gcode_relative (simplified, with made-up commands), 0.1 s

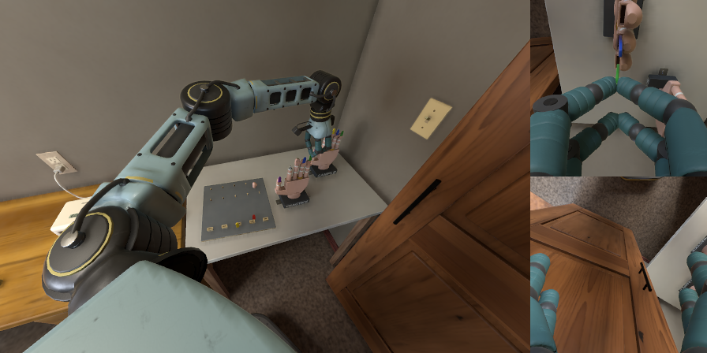R 398 -190 605, 0 0 -100, 0 100 0, 112, tips 19 -66 131, 19 66 131, -19 66 131, -19 -66 131. L 623 228 265, 12 -7 -99, 51 86 0, 0, tips 18 5 130, 19 -8 130, -19 -5 131, -19 5 130. Base. Head 39 46. Camera 117 51 651, 54 44 -72, 63 -78 0

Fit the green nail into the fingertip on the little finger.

T2 G91 G1 X0.3 Y-0.2 Z-2.0 A-0.3 B0.4 C-1.0 S0.0
